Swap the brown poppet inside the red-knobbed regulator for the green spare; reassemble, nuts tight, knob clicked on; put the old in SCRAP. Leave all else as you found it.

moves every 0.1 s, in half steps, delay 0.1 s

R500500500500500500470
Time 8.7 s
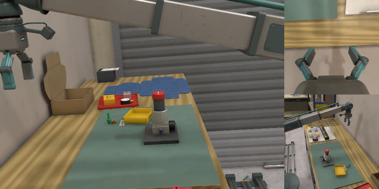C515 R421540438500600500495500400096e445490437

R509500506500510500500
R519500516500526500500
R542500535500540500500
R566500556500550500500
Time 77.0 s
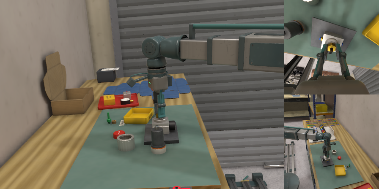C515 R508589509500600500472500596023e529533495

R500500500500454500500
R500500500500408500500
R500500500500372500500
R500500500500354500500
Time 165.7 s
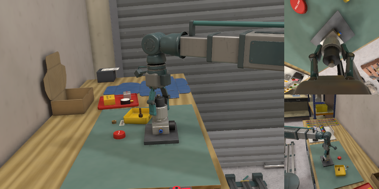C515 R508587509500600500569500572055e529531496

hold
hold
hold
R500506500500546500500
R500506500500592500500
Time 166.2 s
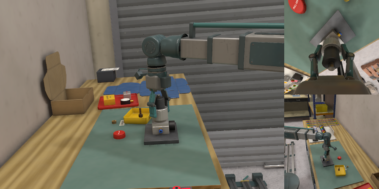C515 R508588509500600500569500572055e529533496

R500506500500632500500
R500504500500646500500
R500504500500652500500
R500504500500654500500
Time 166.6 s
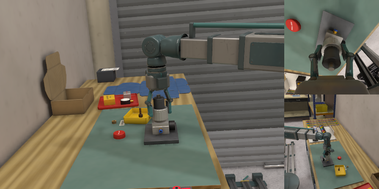C515 R508588509500600500597500524055e529533495

R500504500500656500500
R500504500500656500500
R500504500500654500500
R500504500500654500500
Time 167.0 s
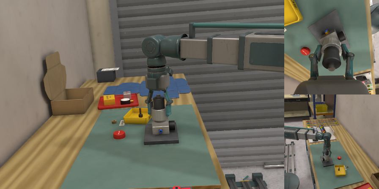C515 R508588509500600500577500436055e529533495

R500504500500654500500
R500504500500656500500
R500504500500656500500
R500504500500656500500
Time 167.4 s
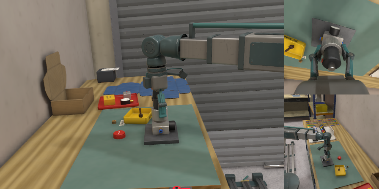C515 R508588509500600500515500401055e529533495

R500504500500654500500
R500504500500654500500
R500502500500654500500
R500502500500656500500
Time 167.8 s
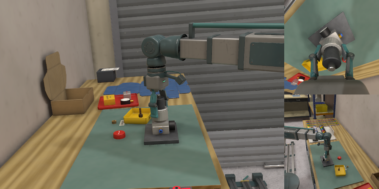C515 R508588509500600500429500430055e529533496

R500502500500656500500
R500502500500656500500
R500502500500654500500
R500502500500654500500
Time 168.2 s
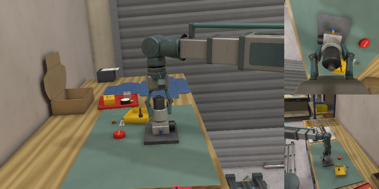C515 R508589509500600500400500506055e529533496

R500502500500654500500
R500502500500654500500
R500502500500656500500
R500502500500656500500
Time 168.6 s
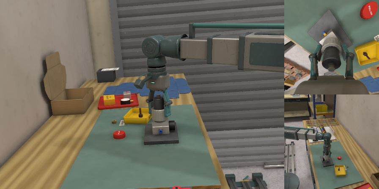C515 R508589509500600500430500571055e529533496

R500502500500656500500
R500502500500648500500
R500502500500608500500
R500502500500564500510
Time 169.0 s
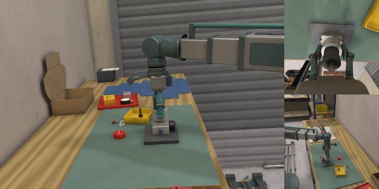C515 R508589509500600500505500600055e529533496

R500502500500528500509
hold
R500500500500498500500
R500498500500480500500
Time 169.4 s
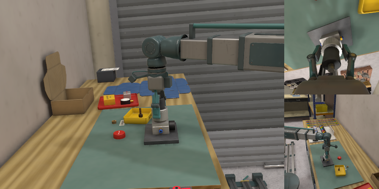C515 R508589509500600500533500595065e530533496

R500498500500440500500
R500500500500400500500
R500500500500370500500
R500500500500354500500
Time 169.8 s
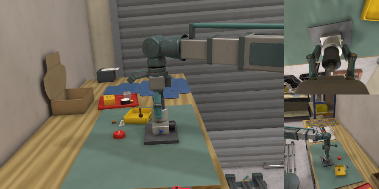C515 R508589509500600500509500600065e530533496

R500500500500350500500
R500500500500348500500
R500500500500348500500
R500500500500346500500
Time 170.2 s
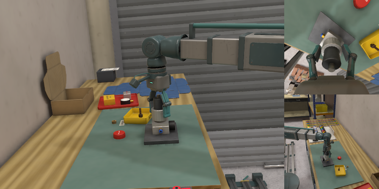C515 R508589509500600500427500568065e529533496

R500500500500346500500
R500500500500346500500
R500500500500346500500
R500500500500346500500
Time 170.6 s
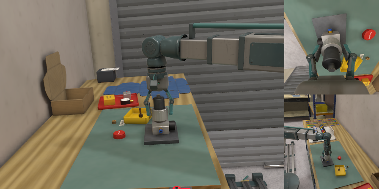C515 R508589509500600500400500491065e529533496

R500500500500346500500
R500500500500348500500
R500500500500348500500
R500500500500348500500
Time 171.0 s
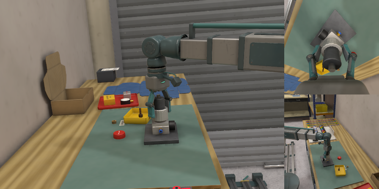C515 R508589509500600500432500427065e529533496

R500500500500346500500
R500500500500346500500
R500500500500346500500
R500500500500346500500
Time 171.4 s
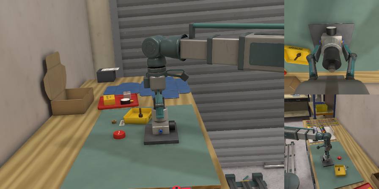C515 R508589509500600500508500400065e529533496

R500500500500346500500
R500500500500346500500
R500500500500348500500
R500500500500348500500
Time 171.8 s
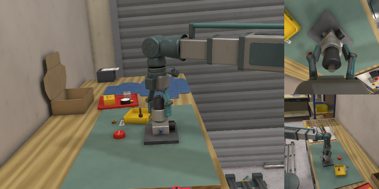C515 R508589509500600500586500448065e529533496

R500500500500348500500
R500500500500354500500
R500500500500392500500
hold
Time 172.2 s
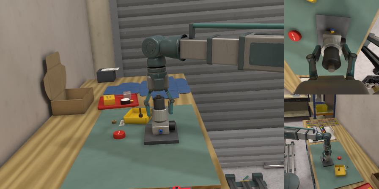C515 R508589509500600500598500518065e529533496

hold
hold
R500500500500498500500
hold
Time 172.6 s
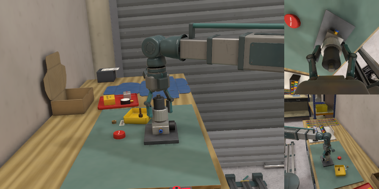C515 R508589509500600500590500543065e529533495

hold
R500500500500500500480
hold
hold
hold
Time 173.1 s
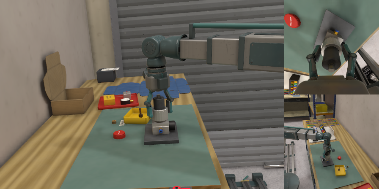C515 R508589509500600500590500543061e529533495

hold
hold
R500500500500526500500
R500500500500570500500
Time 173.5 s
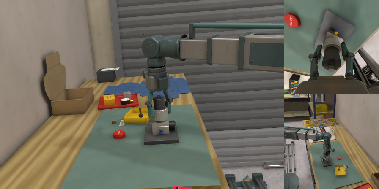C515 R508589509500600500591500542056e529533495

R500500500500612500500
R500500500500638500500
R500500500500648500500
R500500500500652500500
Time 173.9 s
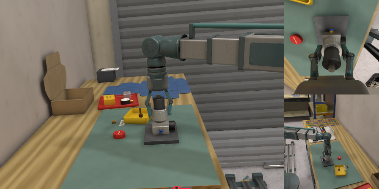C515 R508589509500600500599500487056e529533496

R500500500500652500500
R500500500500654500500
R500500500500654500500
R500500500500654500500
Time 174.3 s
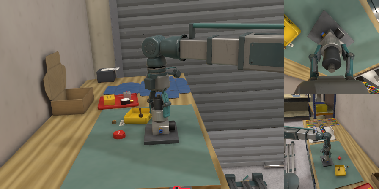C515 R508589509500600500549500413056e529533496

R500500500500654500500
R500500500500654500500
R500500500500654500500
R500500500500654500500
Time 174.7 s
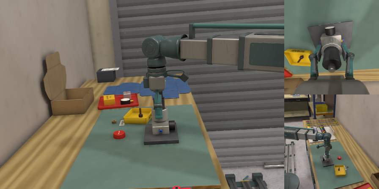C515 R508589509500600500468500405056e529533496

R500500500500654500500
R500500500500652500500
R500500500500652500500
R500500500500654500500
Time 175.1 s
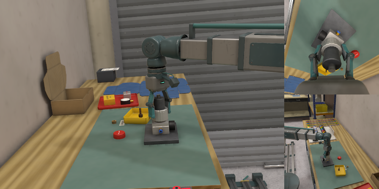C515 R508589509500600500413500451056e529533496

R500500500500654500500
R500500500500654500500
R500500500500654500500
R500500500500654500500
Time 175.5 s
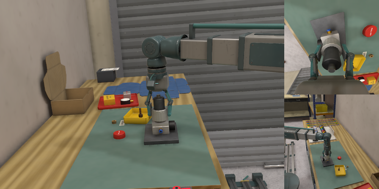C515 R508589509500600500409500542056e529533495

R500500500500654500500
R500500500500654500500
R500500500500654500500
R500500500500654500500
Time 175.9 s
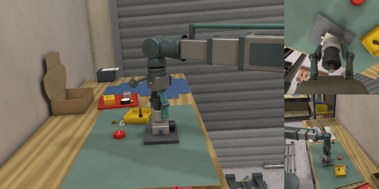C515 R508589509500600500460500592056e529533495

R500500500500632500500
R500502500500594500500
R500500500500554500510
R500500500500526500509
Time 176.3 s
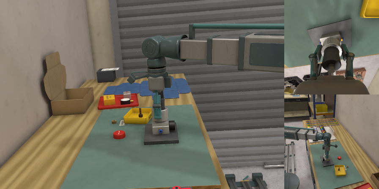C515 R508589509500600500529500596056e529533495

R500500500500506500500
R500500500500492500500
R500500500500462500500
R500500500500420500500
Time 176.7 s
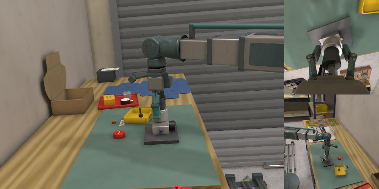C515 R508589509500600500530500595065e529533495

R500500500500382500500
R500500500500360500500
R500500500500352500500
R500500500500348500500
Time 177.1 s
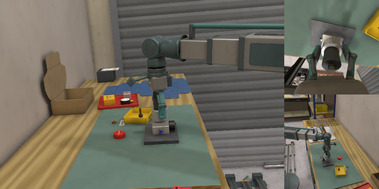C515 R508589509500600500470500596065e529533495

R500500500500346500500
R500500500500346500500
R500500500500346500500
R500500500500348500500
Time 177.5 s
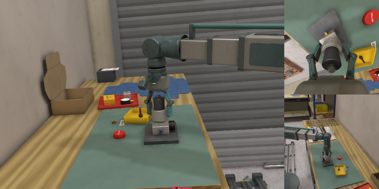C515 R508589509500600500405500532065e530533495

R500500500499348498500
R500500500499348498500
R500500500500346500500
R500500500500346500500
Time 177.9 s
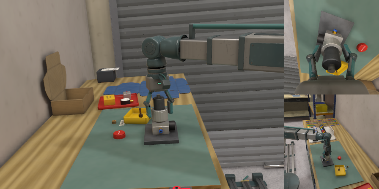C515 R508589509500600500408500461065e529533496

R500500500500346500500
R500500500500346500500
R500500500500346500500
R500500500500348500500
